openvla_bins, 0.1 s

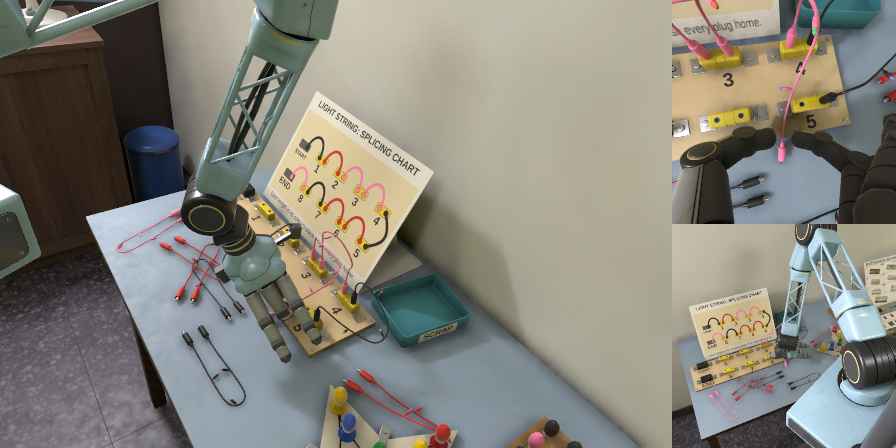R -103 152 952, 34 68 66, 36 55 -75, 18, tips 0 -22 158, 30 124 157, 0 19 160, -30 125 157. Base. Camera 751, 9 -79 -61

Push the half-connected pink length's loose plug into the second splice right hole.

127 132 131 128 128 128 30 128 128 128 128 128 128 128 128 128 128 128 128 128 128 128
